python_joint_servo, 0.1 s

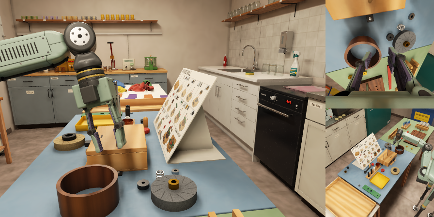R joints 85 106 -77 85 -89 94 -71, 686 -406 131, 18 -24 -95, 93 -27 25, 44. Torso joints 595. Base. Camera 683 -918 337, 25 94 -25, 97 -26 -1
arm.servo_j([1.480, 1.855, -1.348, 1.491, -1.556, 1.633, -1.233])
arm.gripper.move(0.044)
torso.move(0.595)
base.move(0.000, 0.000, 0.000)

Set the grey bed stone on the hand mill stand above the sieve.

arm.servo_j([1.420, 1.852, -1.385, 1.403, -1.628, 1.568, -1.536])
